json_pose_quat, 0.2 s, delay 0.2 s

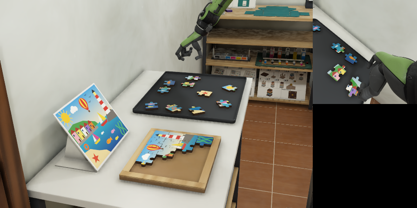R 97 -712 98, -5 8 -100, 66 -75 -9, 31, tips 15 15 107, 16 79 108, 6 43 74, -10 41 66. Base. Camera 1242 523 623, -55 -73 -40, -79 62 -3
{"arm": {"position": [0.097, -0.712, 0.098], "rotation": [0.044, -0.935, -0.352, 0.010], "gripper": 0.031, "thumb": [0.015, 0.015, 0.107], "index": [0.016, 0.079, 0.108], "middle": [0.006, 0.043, 0.074], "ring": [-0.010, 0.041, 0.066]}, "base": [0.000, 0.000, 0.000]}

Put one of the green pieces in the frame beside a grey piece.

{"arm": {"position": [0.100, -0.711, 0.098], "rotation": [0.044, -0.935, -0.352, 0.011], "index": [0.016, 0.078, 0.108]}, "base": [0.000, 0.000, -0.051]}
